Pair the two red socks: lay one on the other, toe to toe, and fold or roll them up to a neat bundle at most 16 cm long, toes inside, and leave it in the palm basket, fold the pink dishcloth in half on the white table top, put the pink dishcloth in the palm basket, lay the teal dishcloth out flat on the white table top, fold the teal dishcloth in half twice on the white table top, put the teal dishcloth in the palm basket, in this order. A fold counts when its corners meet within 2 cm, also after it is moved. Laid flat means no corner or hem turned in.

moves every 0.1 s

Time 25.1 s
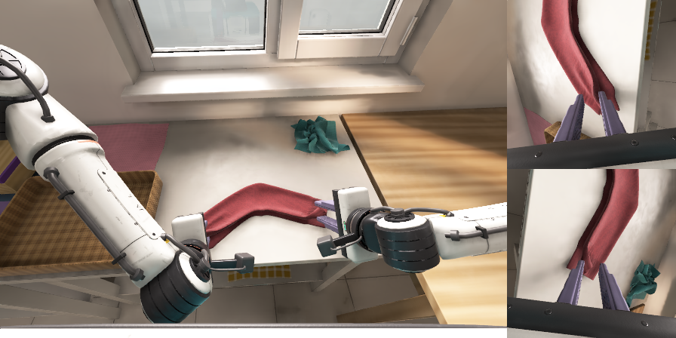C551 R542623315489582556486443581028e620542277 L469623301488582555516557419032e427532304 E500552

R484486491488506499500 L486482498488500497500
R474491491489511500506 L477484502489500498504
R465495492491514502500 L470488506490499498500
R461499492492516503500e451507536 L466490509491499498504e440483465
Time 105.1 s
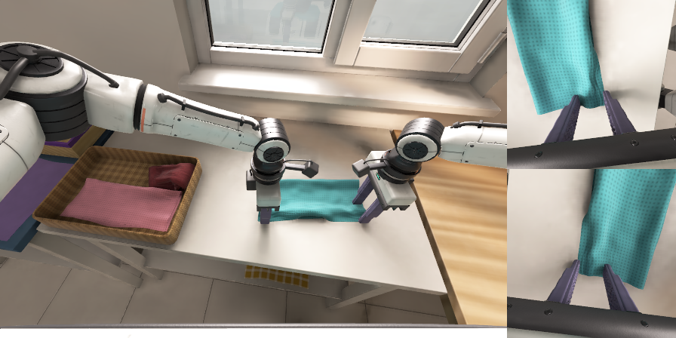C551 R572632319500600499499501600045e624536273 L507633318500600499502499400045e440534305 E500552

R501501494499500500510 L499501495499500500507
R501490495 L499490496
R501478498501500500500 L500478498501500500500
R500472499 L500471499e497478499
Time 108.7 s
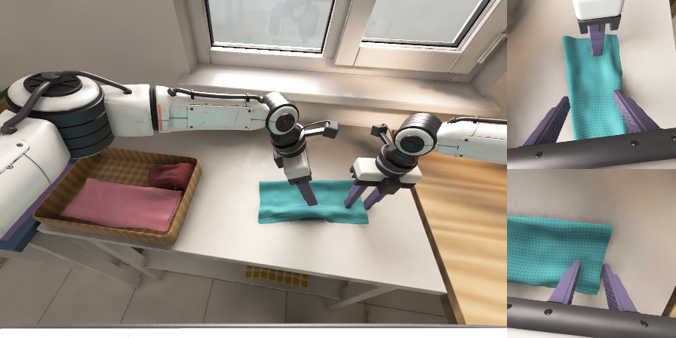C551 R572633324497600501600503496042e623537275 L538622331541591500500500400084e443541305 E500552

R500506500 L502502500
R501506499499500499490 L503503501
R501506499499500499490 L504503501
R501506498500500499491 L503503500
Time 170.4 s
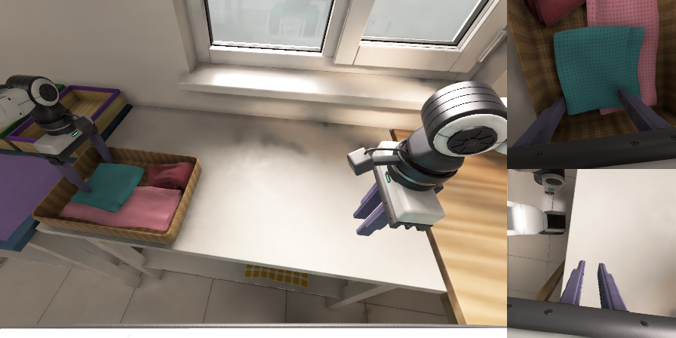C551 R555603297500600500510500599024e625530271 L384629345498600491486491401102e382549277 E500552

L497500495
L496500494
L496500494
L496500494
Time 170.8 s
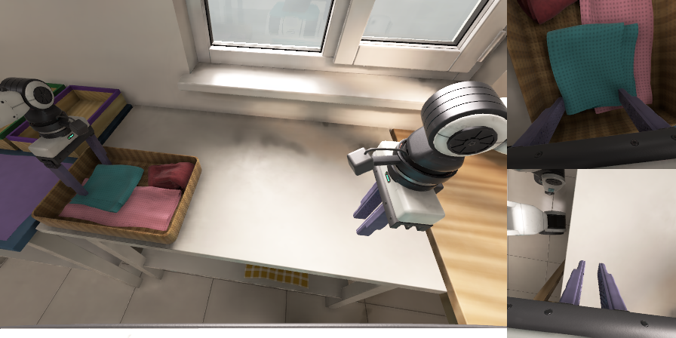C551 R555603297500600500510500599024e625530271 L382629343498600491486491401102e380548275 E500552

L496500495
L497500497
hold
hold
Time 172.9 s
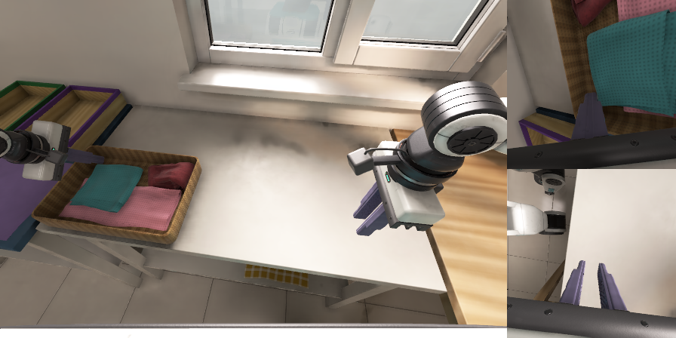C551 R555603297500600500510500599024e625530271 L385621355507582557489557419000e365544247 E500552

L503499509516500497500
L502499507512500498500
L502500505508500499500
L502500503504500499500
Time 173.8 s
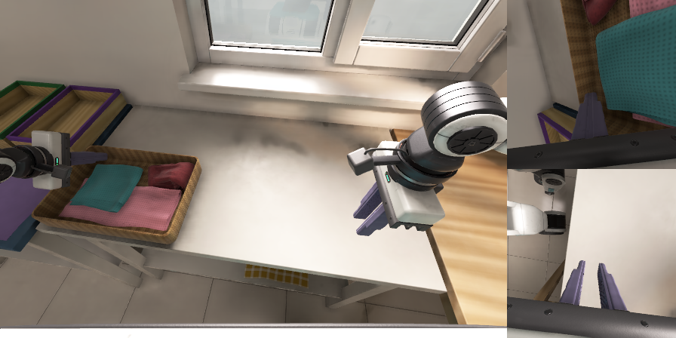C551 R555603297500600500510500599024e625530271 L386621358509571570491570430000e365544243 E500552

L503516503
L501516502
L500513498
L498507495
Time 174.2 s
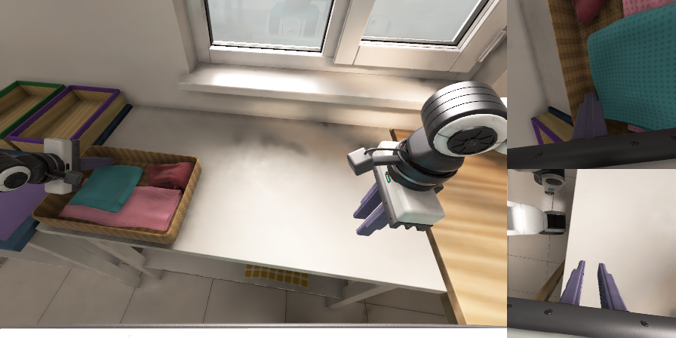C551 R555603297500600500510500599024e625530271 L387628359509571570491570429000e366547245 E500552

L497502493501500500500
L497499492
L497497491
L497495492
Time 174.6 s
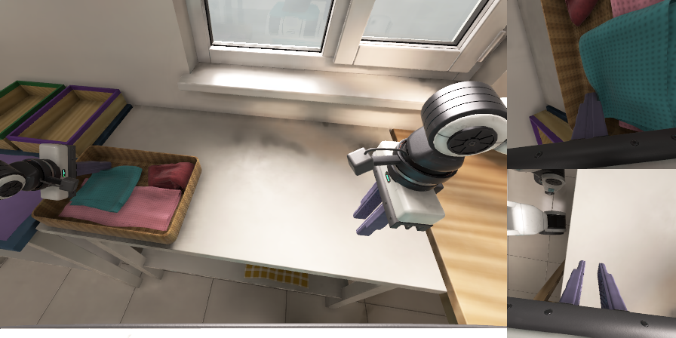C551 R555603297500600500510500599024e625530271 L386628355509571570491571430000e365546243 E500552

L496496491
L497497490
L498498492
L499500494
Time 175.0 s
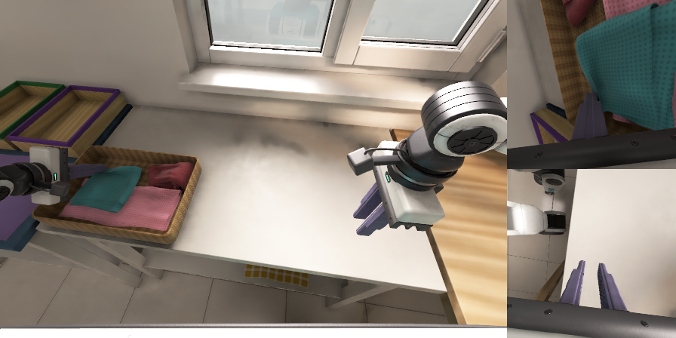C551 R555603297500600500510500599024e625530271 L384626351509570570490571430000e364543239 E500552

hold
L499500499
hold
hold
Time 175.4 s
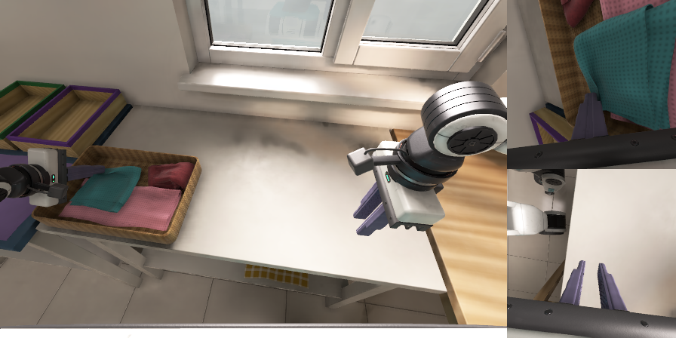C551 R555603297500600500510500599024e625530271 L384626351509571570490571430000e364543239 E500552

L499500501496500501500
L499501501492500501500
L500502501487500502500
L499502501483500503500e505503522
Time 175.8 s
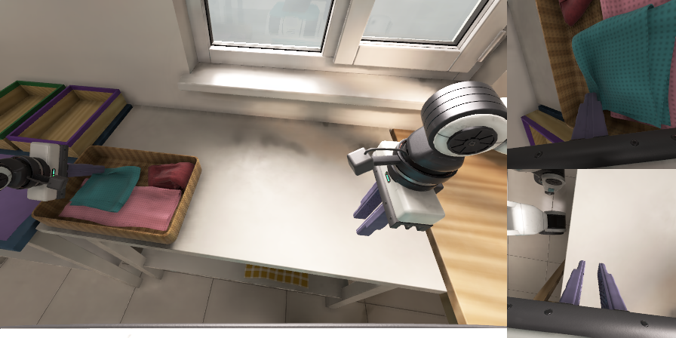C551 R555603297500600500510500599024e625530271 L384627351508578562489562422000e364544242 E500552

L500502501482500502500
L499502501482500502500
L499503500482500503500
L499503501482500503500
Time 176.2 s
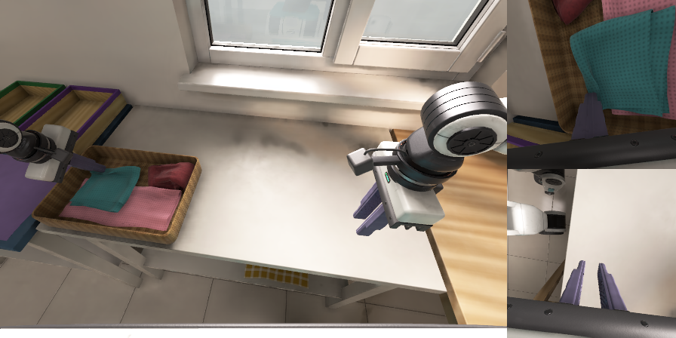C551 R555603297500600500510500599024e625530271 L383628351505592538487538408000e368546254 E500552

L499503500482500503500
L499504500482500503500
L499505500483500503500
L499505500484500503500
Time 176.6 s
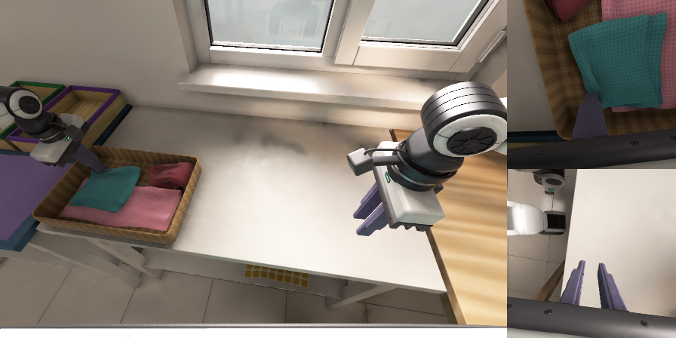C551 R555603297500600500510500599024e625530271 L383629351502599512486512402000e376549270 E500552

L499506500489500502500
L500505500494500501500
L499503499497499501500
hold
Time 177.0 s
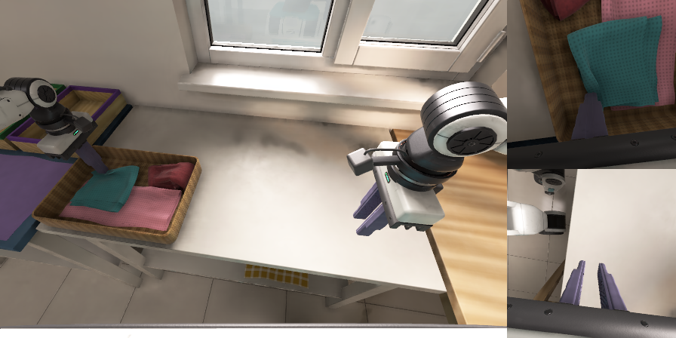C551 R555603297500600500510500599024e625530271 L383631351501600500486500401000e383549278 E500552

hold
hold
L500499500
L500494499499500501517
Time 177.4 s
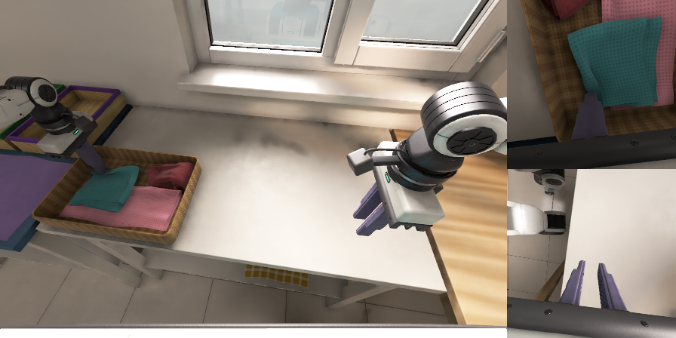C551 R555603297500600500510500599024e625530271 L383630351500600499487499401000e383549278 E500552

L499490498498500501500
L499488496498500500536
L499490491
L499492488499500500500
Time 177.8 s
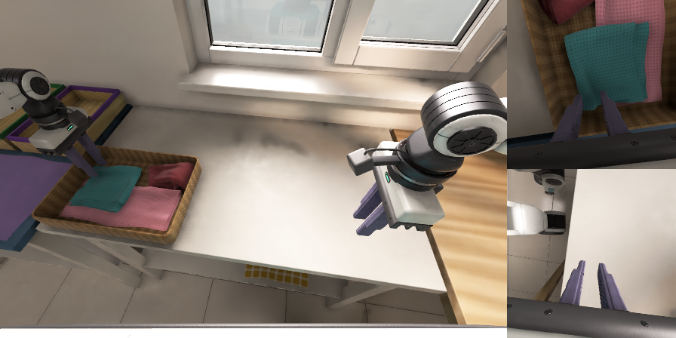C551 R555603297500600500510500599024e625530271 L383625348499600497487497401036e381548277 E500552

L499495489
L500496493
hold
hold
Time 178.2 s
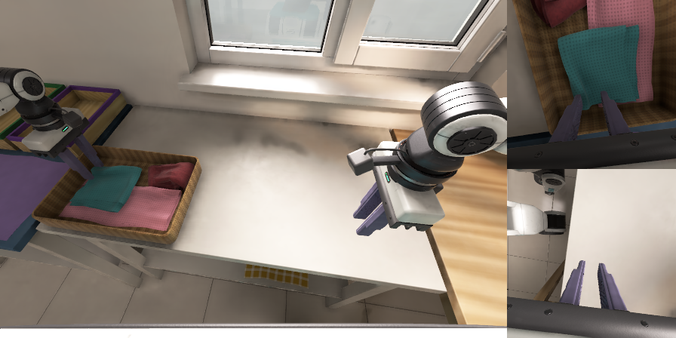C551 R555603297500600500510500599024e625530271 L383624346499600496487496401036e379547274 E500552

hold
L500505499
L500510498499500500500
L499514498
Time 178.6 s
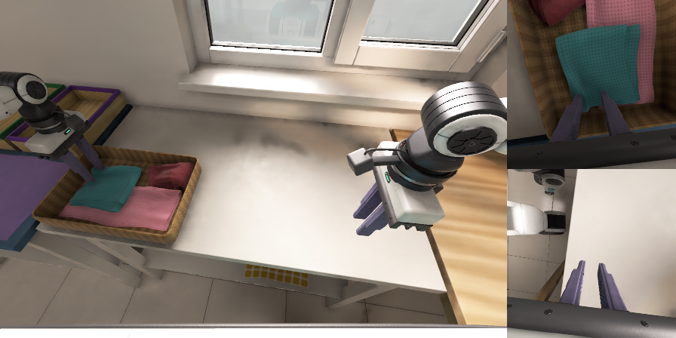C551 R555603297500600500510500599024e625530271 L383627345499600495487495401036e379548274 E500552

L500515498499500500508e502502502
L500511499
L500507499500500500515
L500505498
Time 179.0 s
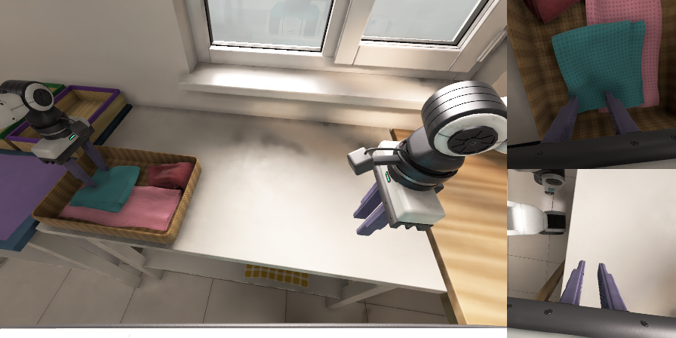C551 R555603297500600500510500599024e625530271 L383630345499600495487495401051e380548275 E500552

L499503497500500500509
L499503495
L499503494500500500509
L499503494
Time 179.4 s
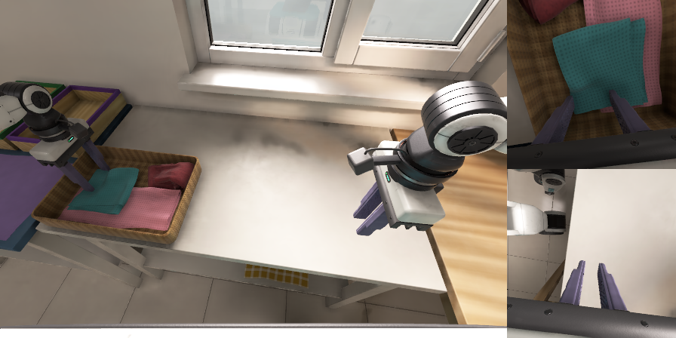C551 R555603297500600500510500599024e625530271 L382630343499600496487496401067e379548273 E500552

L498502495
L499502495501500500500
L499502495
L499502496
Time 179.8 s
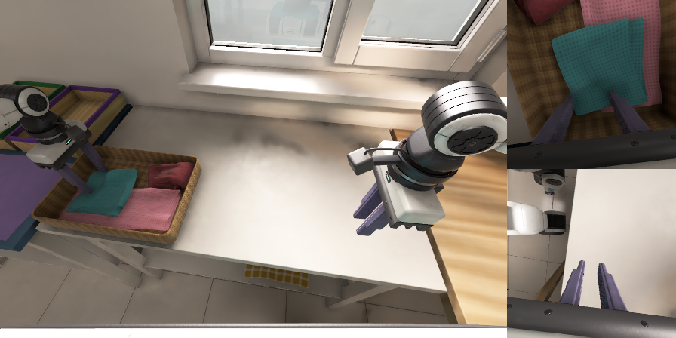C551 R555603297500600500510500599024e625530271 L382630342499600497487496401067e377548271 E500552

L499500497
L499495497501500500500
L499489497503500499500
L498484496508500499500
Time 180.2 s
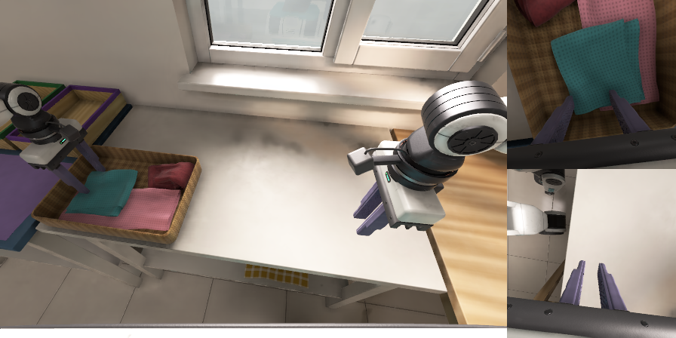C551 R555603297500600500510500599024e625530271 L382627341500600500487500401068e375547268 E500552

L497483494513500498500
L497485492514500497500
L498488492513500498500
L499493495508500499500
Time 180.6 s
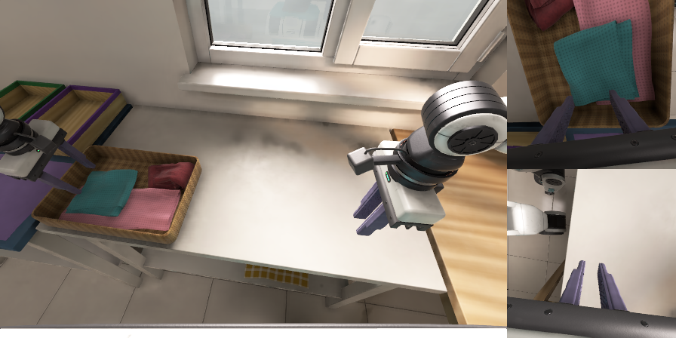C551 R555603297500600500510500599024e625530271 L381621337502598520487520403068e367542252 E500552

L500497498
L500500501500500499500
L500500501
hold
L500500500500500500497
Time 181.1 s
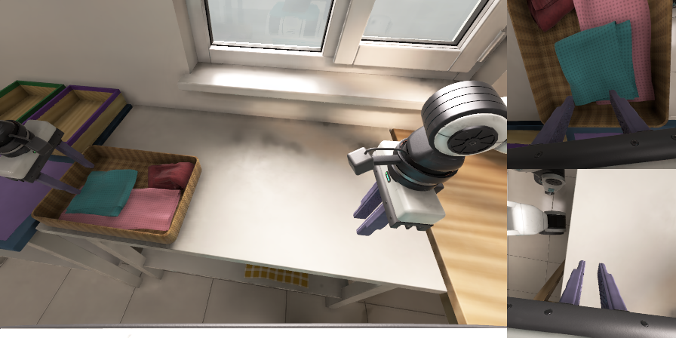C551 R555603297500600500510500599024e625530271 L381621337503598521487521403068e366542250 E500552

L501500499500498500500
L503500497499494500500
L504500494498489499500
L506500492498486499492
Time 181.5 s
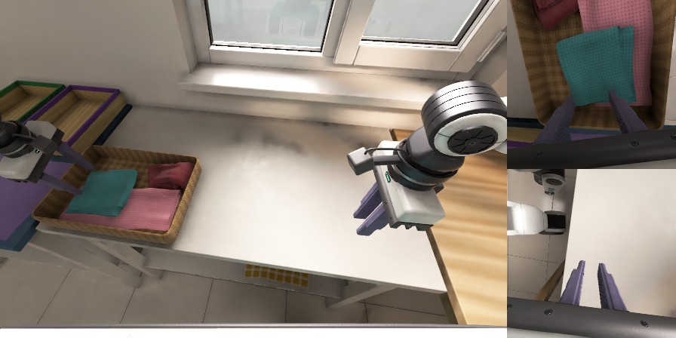C551 R555603297500600500510500599024e625530271 L382621336502598520496520402065e366542250 E500552

L507500490498483499500
L508500490498482499496
L507501490497482499500
L507501490497482499496
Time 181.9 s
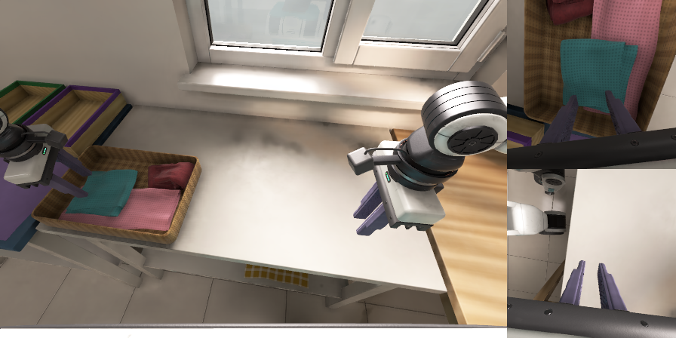C551 R555603297500600500510500599024e625530271 L385621332498599516523516404053e366542249 E500552

L508500491498482499500
L508500490498482499497
L508500490497482498500
L507500490497482498496
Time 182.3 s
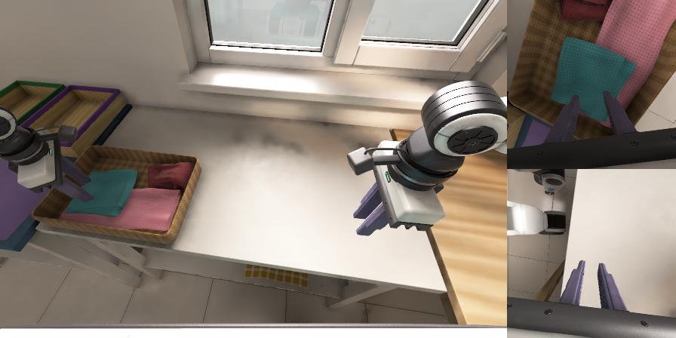C551 R555603297500600500510500599024e625530271 L388621327496599512548513413046e366542250 E500552

L508500491498482499500
L507500491498482499494
L508500491497482499500
L507500490497482499500e501497504
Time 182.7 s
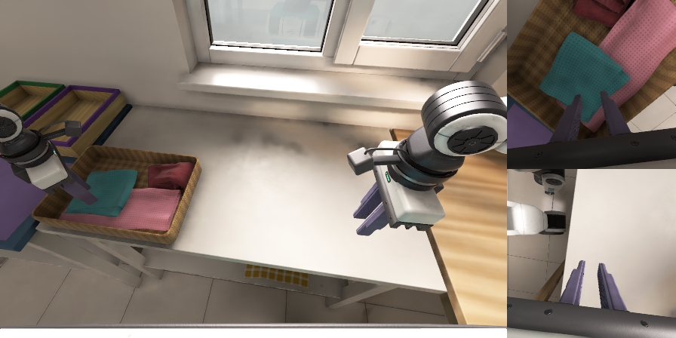C551 R555603297500600500510500599024e625530271 L391621324495600508568509427036e366542250 E500552

L507500491498483499500
L506500491498484499500
L505501493498488499500
L503500496499493499500
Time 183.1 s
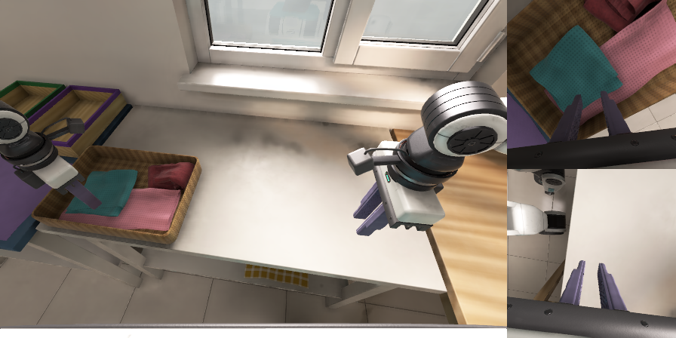C551 R555603297500600500510500599024e625530271 L395621320495600503585506448036e366542251 E500552

L502500498
L500500499500499500500
L500500500
hold
L500501500500500500508
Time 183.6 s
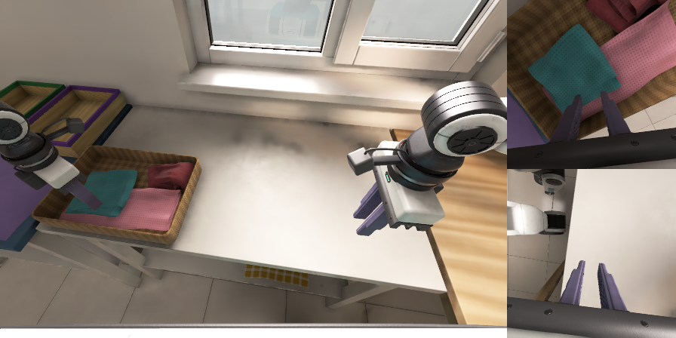C551 R555603297500600500510500599024e625530271 L395621319495600503587506450036e366542250 E500552

L500505499
L499511498500500501500
L499515498
L499517498501500501500
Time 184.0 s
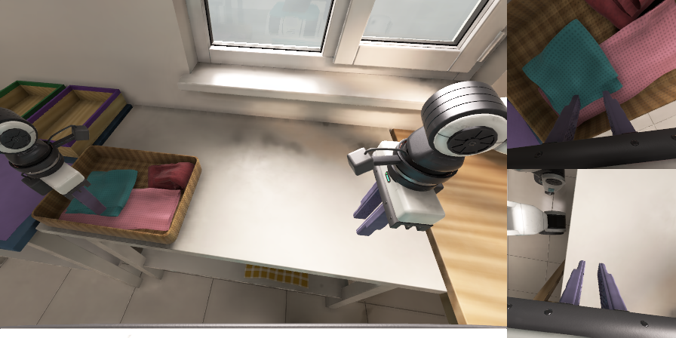C551 R555603297500600500510500599024e625530271 L395626318494600503587507451044e366543250 E500552

L499516499
L500512500500500500509
L500508501
L499504501500500500505
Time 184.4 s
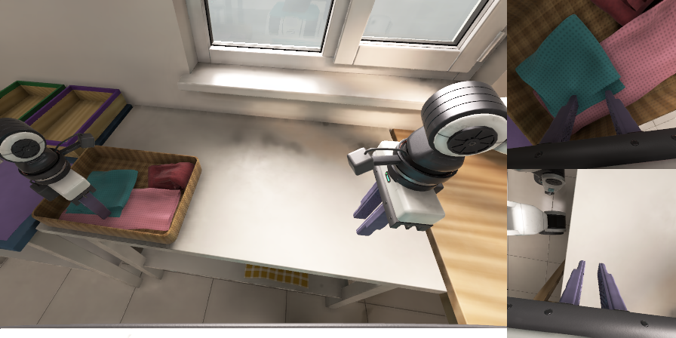C551 R555603297500600500510500599024e625530271 L394630319494600503587507451057e366544251 E500552

L498503501
L498503500500500500509
L498503501500500500500
L498503501
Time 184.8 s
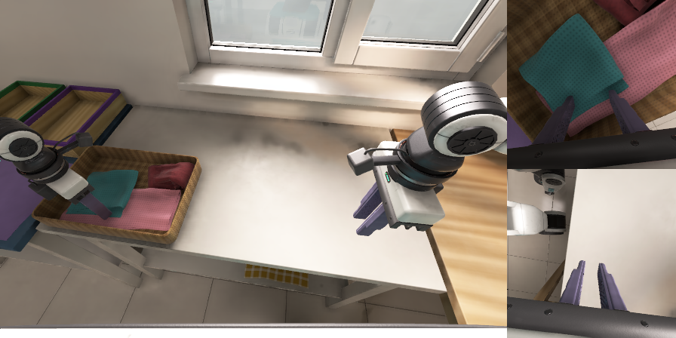C551 R555603297500600500510500599024e625530271 L394630319495600503587506451066e366544251 E500552

L497503501499500500500
L497503501
L496503501
L496503501
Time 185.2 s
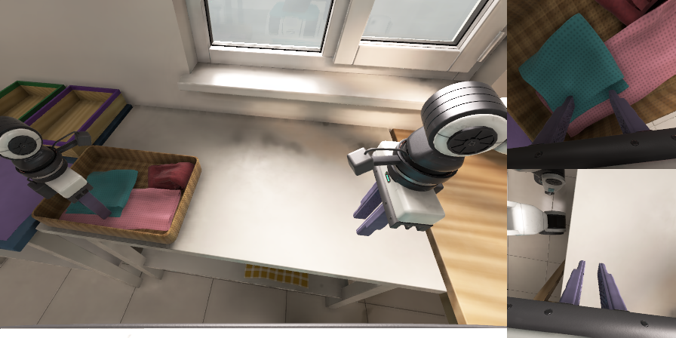C551 R555603297500600500510500599024e625530271 L393630319496600502587505451067e366544251 E500552

L496503501500500500500
L497503501
hold
hold
L498499500
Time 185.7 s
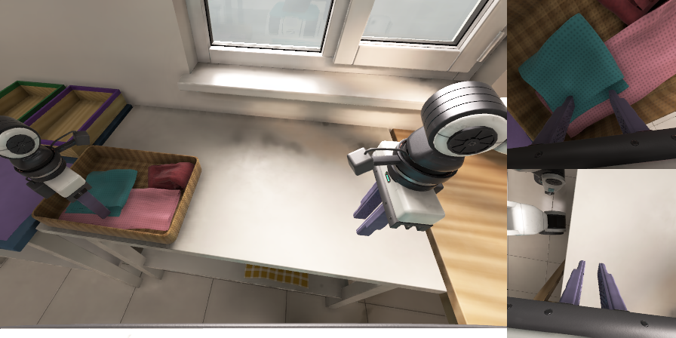C551 R555603297500600500510500599024e625530271 L392630320496600502587504450066e366544251 E500552

L499495500
L499486500
L500475500500500501504
L498465498
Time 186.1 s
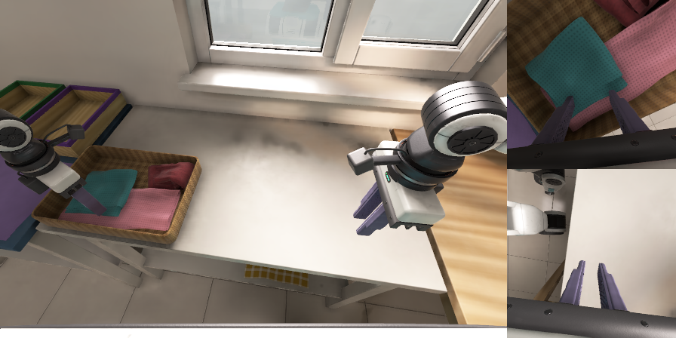C551 R555603297500600500510500599024e625530271 L392624319495600502587505450066e366542250 E500552

L495457495
L493452491
L491450488
L490450487
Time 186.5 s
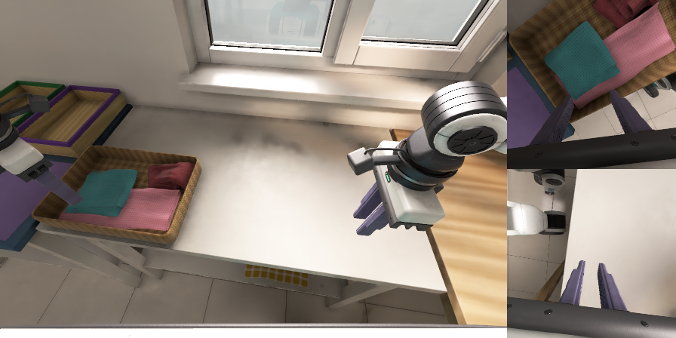C551 R555603297500600500510500599024e625530271 L389604316495600503587506451070e364537244 E500552

L491453487
L493462489
L495473491
L497486496
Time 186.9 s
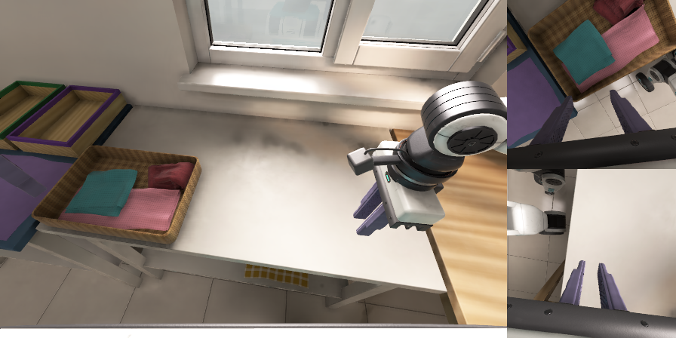C551 R555603297500600500510500599024e625530271 L386586311495600503587505450070e363534240 E500552

L499496499
L500500500
hold
hold
